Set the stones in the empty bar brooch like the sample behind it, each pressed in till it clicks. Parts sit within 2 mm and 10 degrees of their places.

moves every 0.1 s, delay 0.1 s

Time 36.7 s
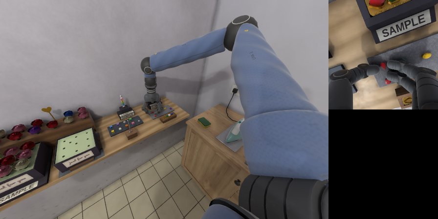C536 R479628417500600500598500519016t500480659i515518661m485518660e577502385

hold
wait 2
Rt500505500i500494500m500495500
hold
Ri500494500m500495500
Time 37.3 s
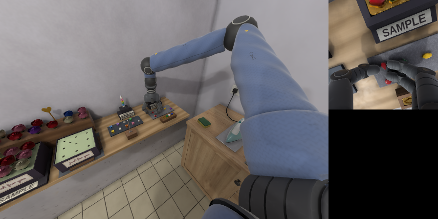C536 R479628416500600500598500519011t500482659i515516661m485516660e577502385

Rt500504500i500494499m500495500
Rt500499500i500499499m500495500
Rm500495500
Rt500501499i500498499m500500499
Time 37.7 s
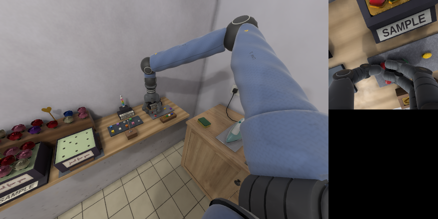C536 R479628416500600500598500519005t500484659i515513661m485510660e577502385

Rt500504498i500496499m500500499
Rt500506497i500495498m500499498
Ri500494497
R500497499m500498499
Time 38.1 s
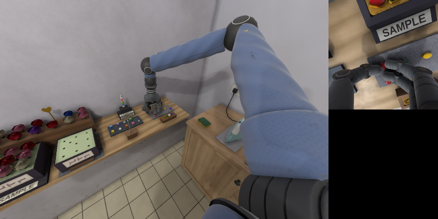C536 R479628416500600500598500519004t500484659i515513661m485509659e577502385

R500496499
R499493499
R499491498
R499491498
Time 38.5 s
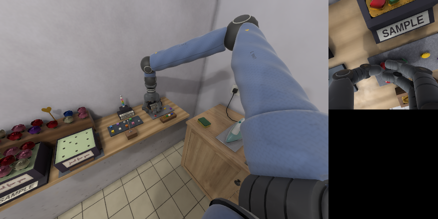C536 R479627416500600500598500519003t500485659i515513661m485507658e577502385

R500495499
hold
hold
hold
R500488498500506500500
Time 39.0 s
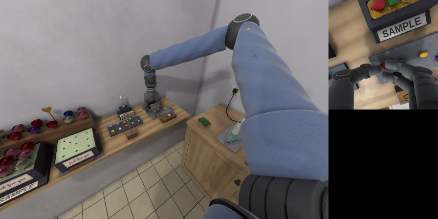C536 R479625416500600500598500519003t500485659i515513661m485507658e577501384

R500477497500513500500
R503474495500522500500
R508478491499531500500e511497496
R513484488499535500500
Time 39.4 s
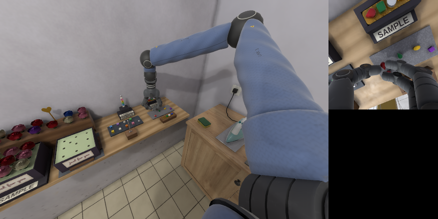C536 R480618416500600501600500501003t500485659i515513661m485507658e580499383

R516490485499536499500
R517495483500536499500
R518498483500536499500e522508497
R518499483500537500500e520499493
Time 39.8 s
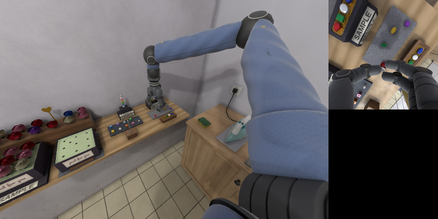C536 R487614410500600500587500450003t500485659i515513661m485507658e588500381

R518498483499537500500t500505498i500493496e518492490
R518498482499536500500e519497492
R518500483499535500500e520506495
R515505486500528500500
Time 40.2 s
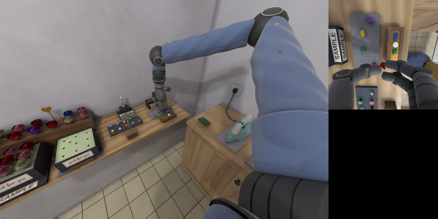C536 R495613404500600500548500412003t500485659i515513661m485507658e597498378

R511507489500519499500
R505505493499510499500
hold
hold
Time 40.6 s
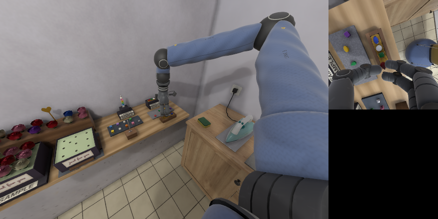C536 R500616399500600500519500402003t500485659i515513661m485507658e601501377

hold
R500504498
R500509498500501500500
R499511499
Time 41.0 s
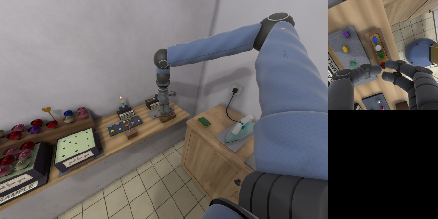C536 R500618399500600500519500402003t500485659i515513661m485507658e602502378

R499509499
R499508498
R500506498
R500503499
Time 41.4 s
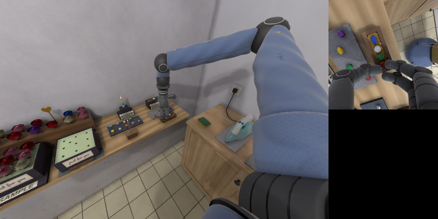C536 R500622399500600499518499402003t500485659i515513661m485507658e601504379

R500502499
R499502499
R499502499
hold
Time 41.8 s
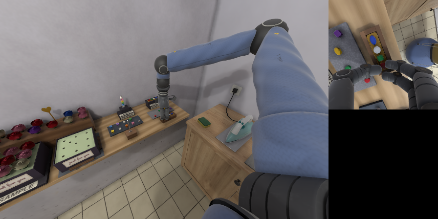C536 R500623399500600500518500402003t500485659i515513661m485507658e601505379

hold
Rt500502499i500496498
R499499499t500500501i500499500
Rt500498500i500501500m500502500
R499498498t500497500i500503500m500503500
R500495498t500495500i500505500m500505500
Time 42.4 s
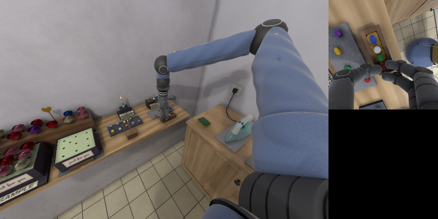C536 R500624399500600500518500402004t500484659i515514661m485508658e601505379

R500492498t500496500i500505500m500508501
R502492494i500503500
R505494490t500500499m500506501e508497496
R506497489m500503501
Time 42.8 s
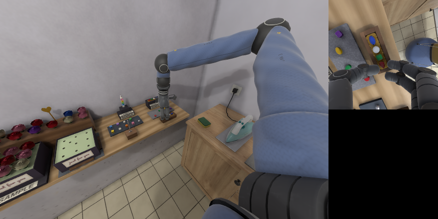C536 R500621398500600500518500402015t500480659i515519661m485516659e602504379

R505499490i500500499m500502501
R503503493
R501505497
R499507498
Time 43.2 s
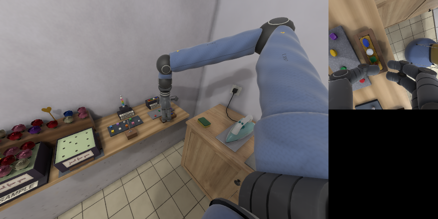C536 R502622395500600500518500402015t500480658i515519660m485518660e604504378

R499507498
R500509498500500500500t500499502
R500510498t500498504
R500510497
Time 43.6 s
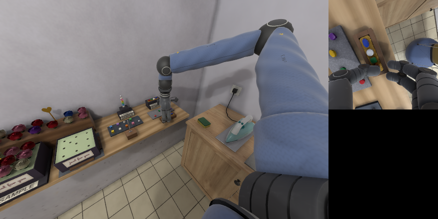C536 R502624396500600501518501402013t500482654i515519660m485518660e604506378

Rt500497506
Rt500496507
Rt500496508
R500506496t500489509i500505500m500506500
R500495496t500478509i500514500m500514500
R500481497t500467513i500521509m500521509e502491495
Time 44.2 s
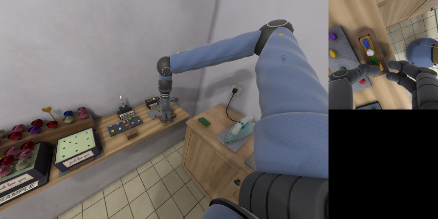C536 R502624396500600501518502402015t500482655i515520660m485519660e605506378

R500466499t500464512m500517509e504484491
R501454500t500486506e506480488
R503448500t500505500e508480487
R505449502t500511498e508478486
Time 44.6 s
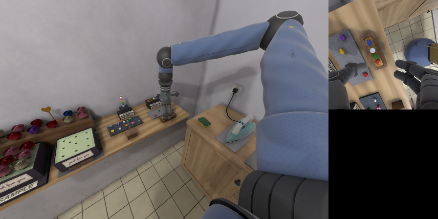C536 R503608395500600500518500402070t500447670i515540669m485540669e607496372

R507455504t500509497e505471482
R508462506e502464478
R507469505t500501499e500467479
R506476504e501479486
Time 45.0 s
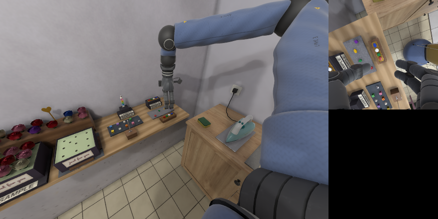C536 R506592397500600500518500402059t500458667i515540669m485540669e609486366

R504487502
hold
hold
hold
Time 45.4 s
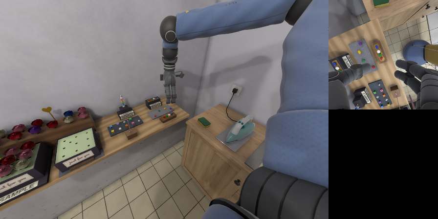C536 R508586399500600500518500402060t500458667i515540669m485540669e609480362

hold
R499498498
hold
hold
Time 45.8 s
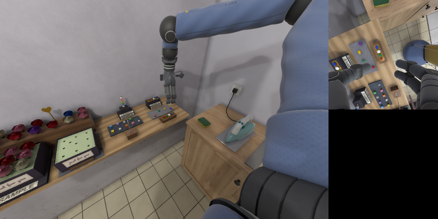C536 R508586399500600500518500402060t500458667i515540669m485540669e609480362

R499499498
hold
hold
hold
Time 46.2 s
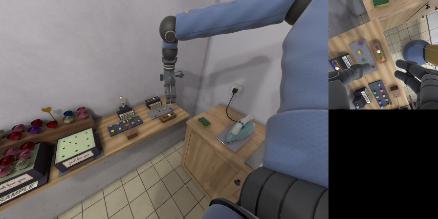C536 R508586399500600500518500402060t500458667i515540669m485540669e609480362

hold
hold
hold
hold
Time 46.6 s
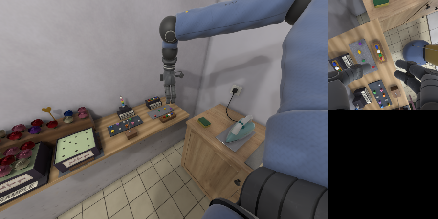C536 R508586399500600500518500402060t500458667i515540669m485540669e609480362

done
